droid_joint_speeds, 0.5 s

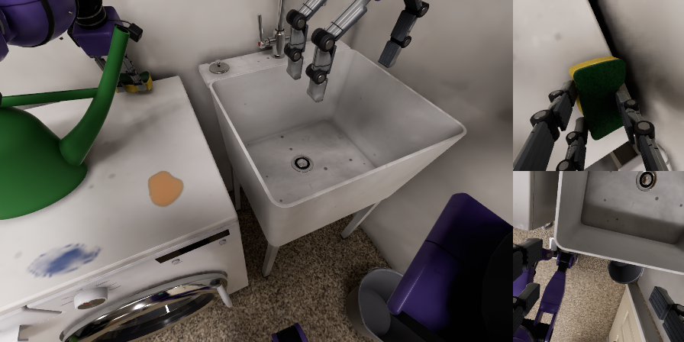R joints 149 105 -87 129 -61 100 -123, 412 -263 533, 0 0 -100, 0 -100 0, 128. L joints 126 30 -95 25 -74 71 -82, 870 65 357, 26 -6 -96, 93 -23 27, 44. Torso joints 340. Camera 195 -29 704, 54 -24 -81, -40 -92 0

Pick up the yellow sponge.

[0.00, 0.00, 0.00, 0.00, 0.00, 0.00, 0.00, 0.00, 0.27, 0.12, -0.04, 0.73, -0.06, 0.30, 0.08, 0.67, 0.000]
